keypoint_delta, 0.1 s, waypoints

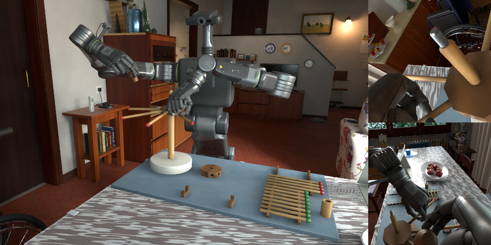R -202 67 1031, 52 76 38, 66 -8 -74, 29, tips 15 25 124, 24 69 125, 6 69 125, -10 43 56, -22 42 51. L -16 228 978, 1 100 -4, 90 0 44, 0, tips 18 -36 106, 19 -56 107, 7 -45 62, -10 -43 56, -21 -40 52. Base. Camera 476, 0 24 97, 100 -1 0

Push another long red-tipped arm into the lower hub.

R499500501510499488492501508t500512497i499495498m500495499r500499500l501499501 L500500500500500501500500501t501496498i501506497m500500500r500500499l500500501 B500500500
